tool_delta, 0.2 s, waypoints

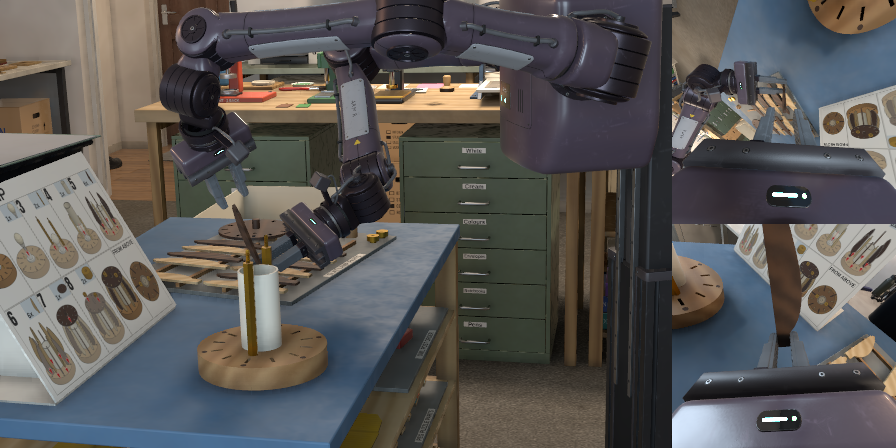R -136 494 1748, -82 44 -36, -53 -38 75, 17. L -170 349 1643, 17 81 55, -83 42 -36, 26. Base. Camera 574, -1 24 97, 100 4 0

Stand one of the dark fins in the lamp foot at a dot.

R502498499500502498484 L500500500500500500500 B500500500
